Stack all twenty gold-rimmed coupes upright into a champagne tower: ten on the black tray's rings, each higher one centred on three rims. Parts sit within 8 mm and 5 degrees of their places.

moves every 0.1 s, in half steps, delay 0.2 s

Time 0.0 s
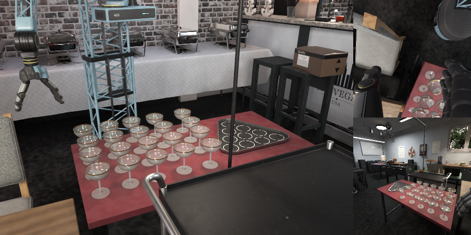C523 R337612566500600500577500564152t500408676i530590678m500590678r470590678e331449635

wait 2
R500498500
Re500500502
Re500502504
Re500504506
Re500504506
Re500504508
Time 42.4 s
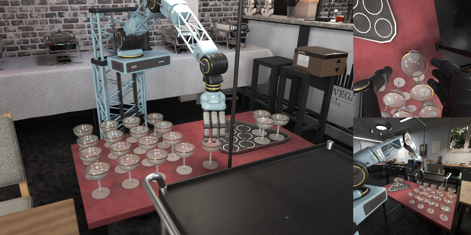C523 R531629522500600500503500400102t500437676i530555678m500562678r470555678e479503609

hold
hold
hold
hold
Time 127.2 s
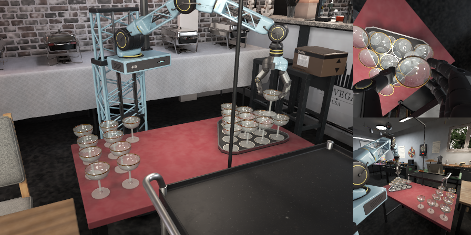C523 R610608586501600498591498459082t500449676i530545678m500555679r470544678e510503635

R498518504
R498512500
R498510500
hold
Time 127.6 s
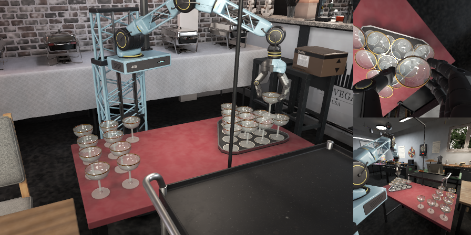C523 R610612587502600496591497459082t500449676i530545678m500555679r470544678e510502635

hold
hold
Rt500492500i500506501m500506500r500506501
hold
Rt500492500m500506500
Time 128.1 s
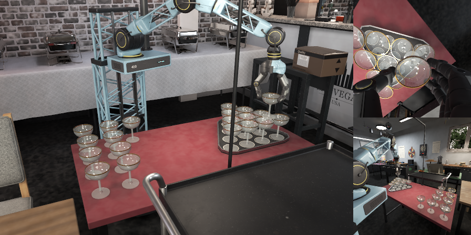C523 R610612587502600496591497459082t500449676i530545678m500555679r470544678e510502635

Rt500492500i500504500m500505500r500504500
Rt500494499i500503499m500503499r500503499
Rt500496500i500503499m500501500
Ri500503499r500503499
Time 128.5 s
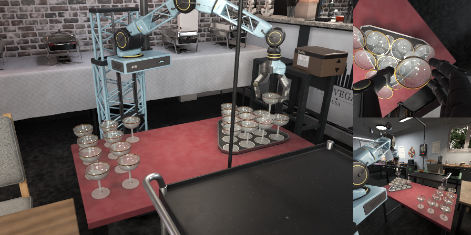C523 R610613587502600496591497459097t500441676i530550679m500561679r470550679e510503635

R500500500r500503499
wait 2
R500488500
R498474500
R490454499
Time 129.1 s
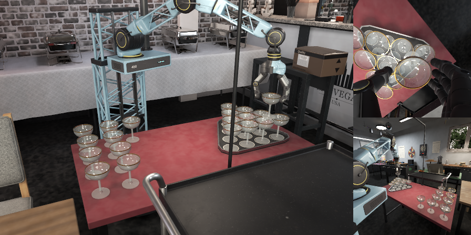C523 R610613587502600496591497459102t500437676i530554678m500562679r470554678e510503635

R474446499
R444454497500498500500
R416474497502496500500
R394492498502496500500
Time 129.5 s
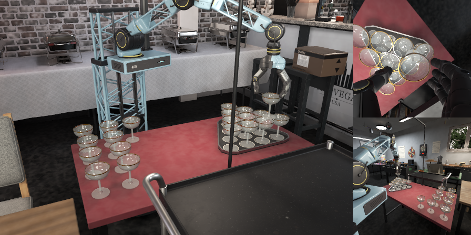C523 R608605587502600496591497459102t500437676i530554678m500562679r470554678e507497636

R386504498502496502500
R384510498502496502500e426440492
R386514498502496502500e428448492
R382516496e430452494
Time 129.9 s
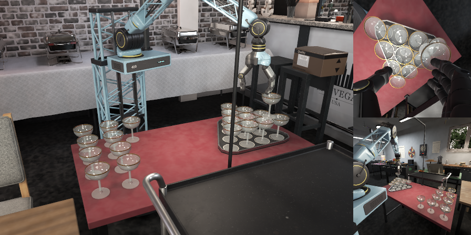C523 R588603586502600497592496461102t500437676i530554678m500562679r470554678e494483636

R382516498502496502500
R384516498502496502500
R384516498502496502500
R384516498502496502500
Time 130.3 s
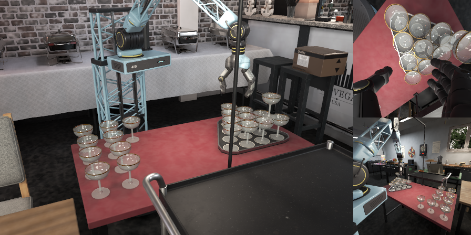C523 R565606586502600497593497464102t500437676i530554678m500562679r470554678e479472635

R384514498
R384516496500496502500
R382516498500496502500
R384516498502496502500
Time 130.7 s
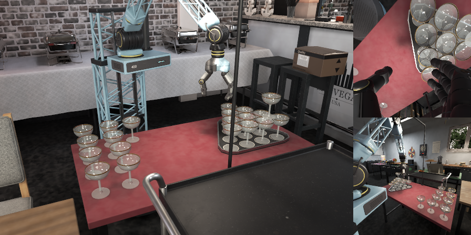C523 R541609585502600498594498466102t500437676i530554678m500562679r470554678e466465635

R384516498502496502500
R384516496502496502500
R384516496
R384516498502496500500
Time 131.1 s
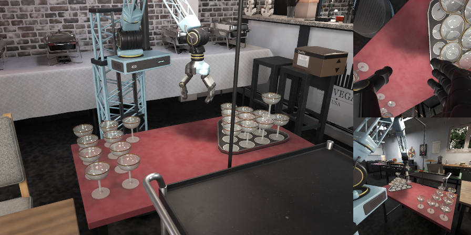C523 R518613585501600498595498469102t500437676i530554678m500562679r470554678e455459637

R384518498
R382516498500496502500
R382516498500496502500
R384516498502496502500e438494499
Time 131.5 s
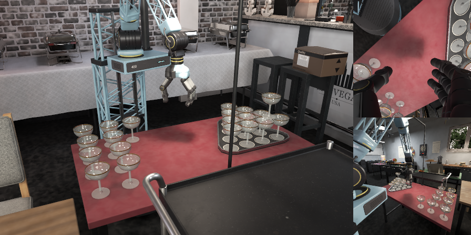C523 R494616584502600499596498472102t500437676i530554678m500562679r470554678e443456637

R384516498502496502500e436496497
R384516496
R386516498500496502500
R390520498
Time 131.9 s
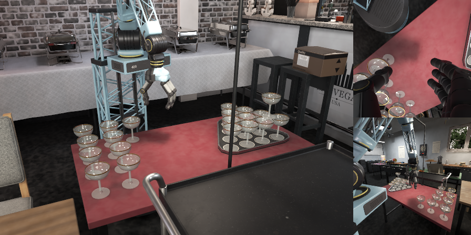C523 R470619583501600499597499475102t500437676i530554678m500562679r470554678e430455637

R400524499502496502500
R420528498
R440530499500496500500
R464528500500496500500
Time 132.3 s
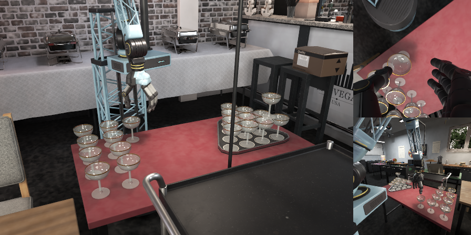C523 R448623583501600499597499477102t500437676i530554678m500562679r470554678e419455636

R480524501500496502500
R492518498500496502500
R498512500
R500506500
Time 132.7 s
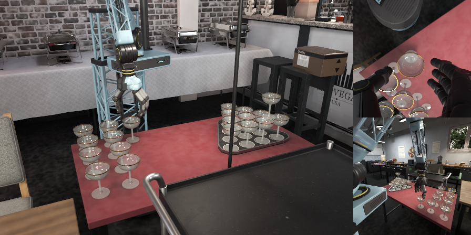C523 R439629583501600500598499480102t500437676i530554678m500562679r470554678e415458632

hold
hold
hold
R498512500
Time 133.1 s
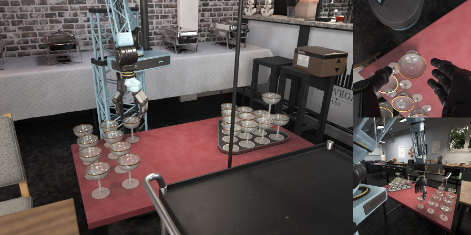C523 R439631583500600500598500481102t500437676i530554678m500562679r470554678e415459631

R500528500
R500540500
R500544500
R500536502
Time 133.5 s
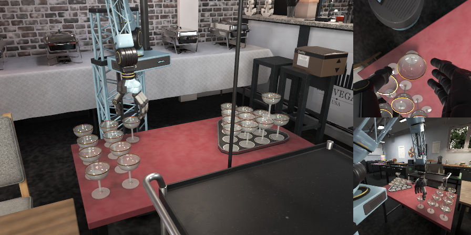C523 R439633583500600500598500481102t500437676i530554678m500562679r470554678e416460629

R500526500
R500512500
hold
hold
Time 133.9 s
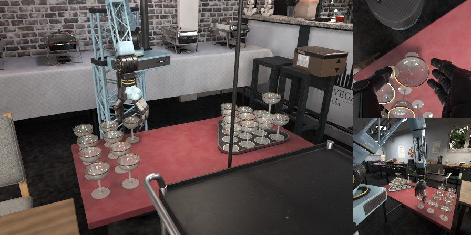C523 R439641583500600500598500481102t500437676i530554678m500562679r470554678e418465623

Rt500509500i500494500m500494500r500494500
hold
Rt500509500i500494500m500494500
Rt500509500i500495500m500494500r500495500
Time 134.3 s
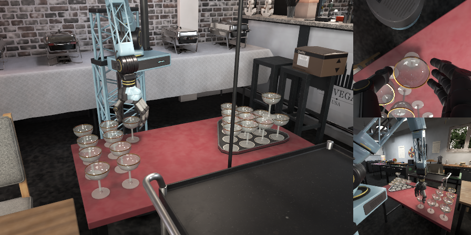C523 R439641582500600500598500481096t500440676i530552678m500560679r470552678e418465623

Rt500508500i500495500m500494500r500496500
Rt500509500i500495500m500494500r500496500
Rt500509499i500496500m500494500r500496500
Rt500509499i500496500
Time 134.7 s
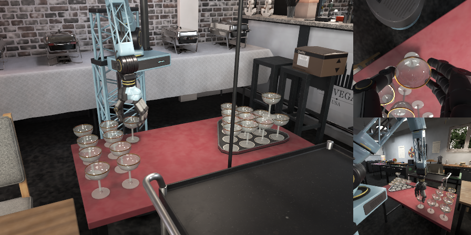C523 R439641583500600500598500481081t500449676i530546678m500554679r470546678e418465623

Rt500509499i500496500
Rt500509499i500496500
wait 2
R500488500
R502474500
R512456503500498500500
R528446504500494500500
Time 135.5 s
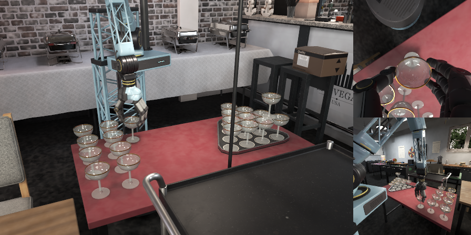C523 R439641583500600500598500481079t500451676i530544678m500554679r470546678e418465623

R556450507500488500500
R582460508500484500500
R600468511500480500500
R610472512502480500500
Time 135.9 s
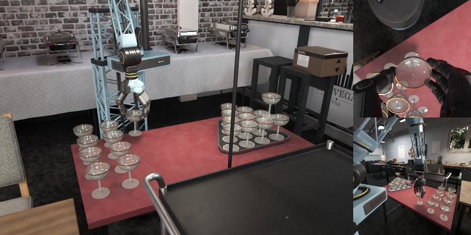C523 R444631583500600500599500485079t500451676i530544678m500554679r470546678e419459630

R611474514502480500500
R611476514500480500500
R609476514500480500500
R611474514500480498500
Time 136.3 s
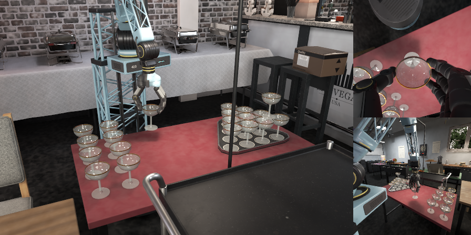C523 R465625586500600500600500499079t500451676i530544678m500554679r470546678e428457633

R610474512500480498500
R611476514500478498500
R611476514500480500500
R611476514500480500500
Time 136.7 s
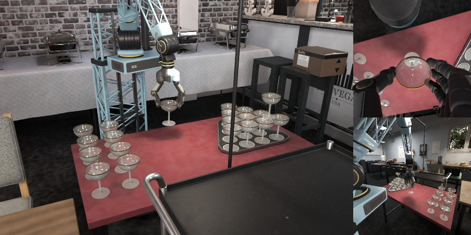C523 R488620589500600500599500513079t500451676i530544678m500554679r470546678e438457634

R609476514500480500500e539514490
R609476514500480498500e537518488
R610476512500480498500
R611476514500480498500
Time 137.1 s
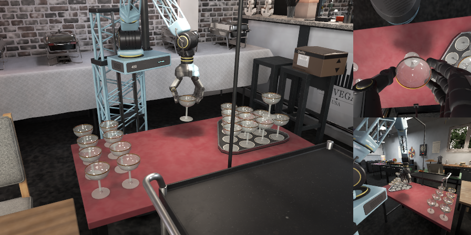C523 R510616592499600500596501527079t500451676i530544678m500554679r470546678e447459633

R611474514500480500500
R609474514500480500500
R610476512500480498500
R609476514500480498500
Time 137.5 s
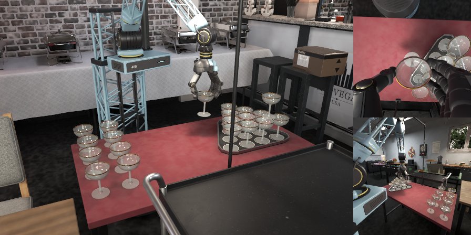C523 R533611594499600500591501540079t500451676i530544678m500554679r470546678e456463632

R609476514500480498500
R611476514500480500500
R610476512498480500500
R609478514498480498500
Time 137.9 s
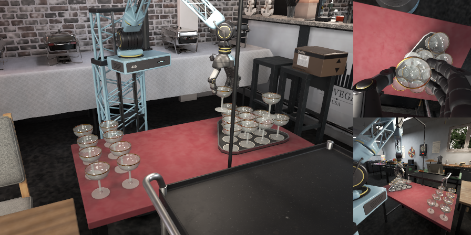C523 R555606597500600501585500553079t500451676i530544678m500554679r470546678e467469630

R603482514500480498500
R596490511500480498500
R576504508500486500500
R556516507
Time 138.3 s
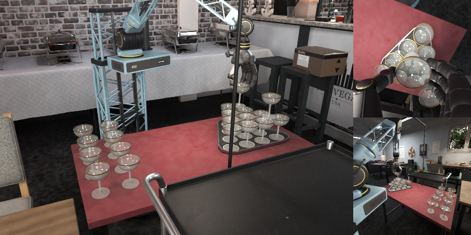C523 R577602600500600500576500565079t500451676i530544678m500554679r470546678e480478629

R532522504498498498500e524528493
R514522501
R502516500
R500510500
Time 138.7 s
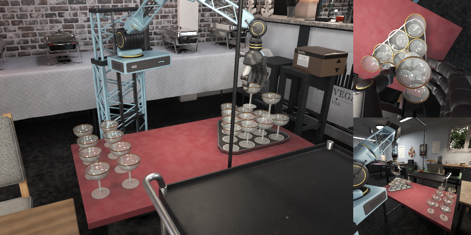C523 R590604601499600500572500570079t500451676i530544678m500554679r470546678e489486628

hold
hold
hold
hold
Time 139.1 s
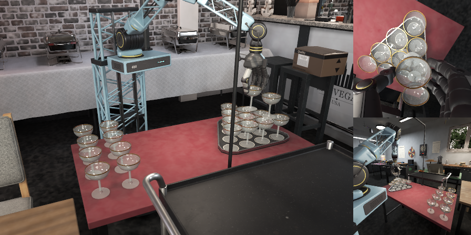C523 R590607601500600500572500570079t500451676i530544678m500554679r470546678e489487627

hold
R500502498502500498500
R500506496504500496500
R500512494
R500516496502500496500
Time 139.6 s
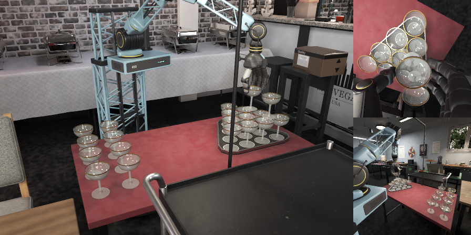C523 R590607601500600500572500570079t500451676i530544678m500554679r470546678e489487627

R502520498
R500520496
R500514496
R500508500
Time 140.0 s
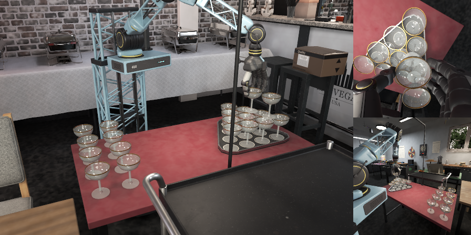C523 R590610600503600502572497570079t500451676i530544678m500554679r470546678e488489625

hold
hold
R500502500
hold
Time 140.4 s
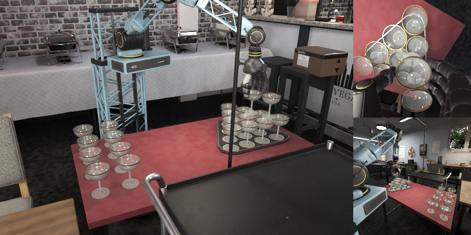C523 R590612600503600502572497570079t500451676i530544678m500554679r470546678e489490624

hold
Rt500492500i500506500m500506500r500506500
hold
Rt500492500m500506500r500506500
Rt500492500i500506500m500506500r500506500
R500500500t500493500i500505500r500504500
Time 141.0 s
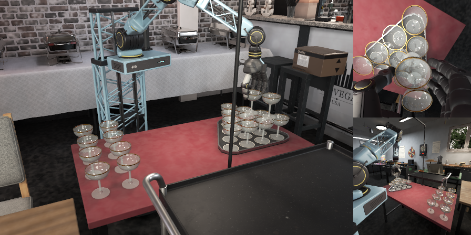C523 R591613600503600502572497570089t500446676i530548679m500558679r470550678e489490624

Rt500494500i500505500m500502500r500502500
hold
Rm500500499
hold
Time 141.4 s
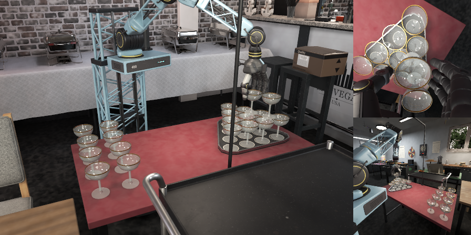C523 R591613600503600502572497570101t500438676i530554679m500562679r470554678e489490624

hold
R500486500
R498472498
R492450496500502502500
R479440489502506502500
R455446476502510500500
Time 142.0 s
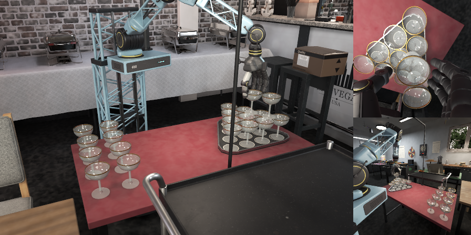C523 R590609600503600502572497570101t500438676i530554679m500562678r470554678e488489625

R426464460500512500500
R407486449500514502500
R399500444500516502500e433470484
R397512444500516502500
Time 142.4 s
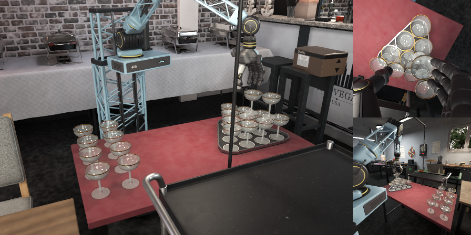C523 R580600594503600502576497564101t500438676i530554678m500562678r470554678e481481626

R395518444502514502500
R397518444502514500500
R397520442500516502500
R395520442500516502500
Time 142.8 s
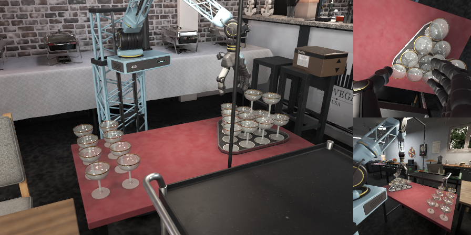C523 R559602583502600502583497556101t500438676i530554678m500562678r470554678e467476623

R397520444500514502500
R397520442500514500500
R397522442500516502500
R397522444500516502500
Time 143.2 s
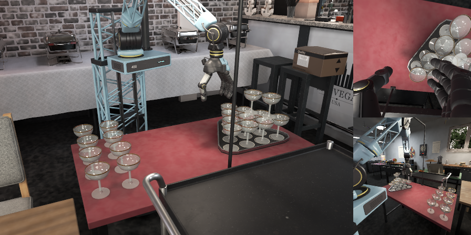C523 R538606571502600502588498547101t500438676i530554678m500562678r470554678e456473621

R399520444500514502500e447502483
R397520442500514500500
R397520442500516500500
R397522444500516502500
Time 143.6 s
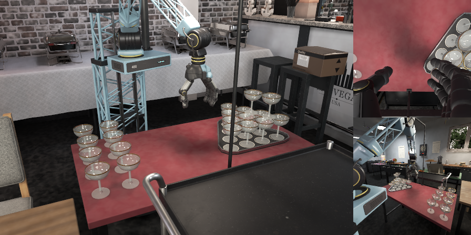C523 R517611559501600502593498537101t500438676i530554678m500562678r470554678e446472618

R397520446500514502500
R395520444498514502500
R397520442498516500500
R399520444500516500500
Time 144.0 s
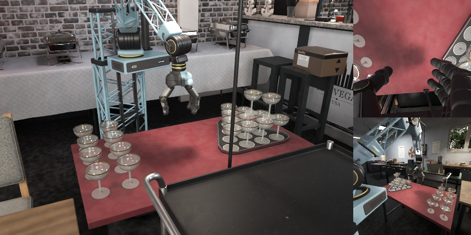C523 R496615548501600502596499527101t500438676i530554678m500562678r470554678e435474615

R397522444500516502500
R397520442500514502500
R397520444498514502500e449524481
R397520444498516502500e449526481
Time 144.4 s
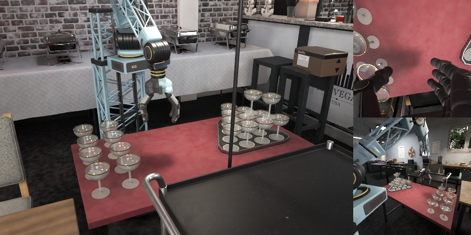C523 R475619536501600501599499516101t500438676i530554678m500562678r470554678e426477611

R397522444498516500500e453526481
R403520447500514500500e459528480
R409520451500514502500e463528482
R424520458498516502500
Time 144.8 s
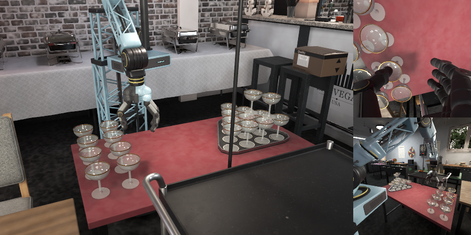C523 R454624525501600501600499506101t500438676i530554678m500562678r470554678e416482607

R442520467498516502500
R461518480498514500500
R475516487498514500500
R486514493498512502500
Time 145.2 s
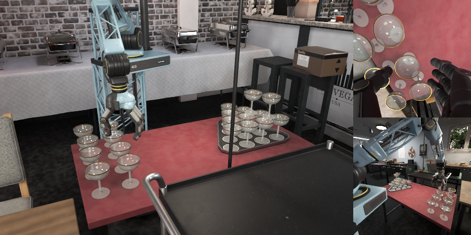C523 R440628517500600501600500495101t500438676i530554678m500562678r470554678e410488603

R494512498500510502500
hold
hold
hold
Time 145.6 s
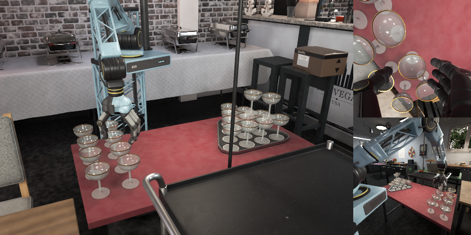C523 R437631515500600500599500487101t500438676i530554678m500562678r470554678e409490602

hold
hold
R502514496
R502528492
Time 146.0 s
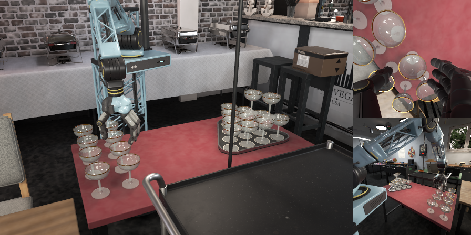C523 R437630515500600500599500487101t500438676i530554678m500562678r470554678e409490602

R502542492
R500544496
R500538500
R500526498
